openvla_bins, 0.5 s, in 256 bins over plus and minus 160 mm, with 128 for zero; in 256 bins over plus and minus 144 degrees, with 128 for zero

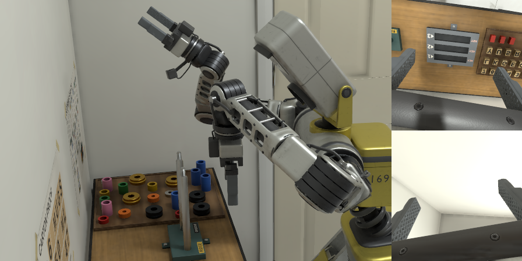R -120 -287 1590, -81 -57 -14, -11 39 -91, 110. L 77 121 1364, 5 93 37, 1 37 -93, 110. Base. Camera 945, -5 -93 -37

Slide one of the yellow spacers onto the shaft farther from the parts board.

124 154 134 150 122 125 255 128 128 128 128 128 128 255 128 128 128
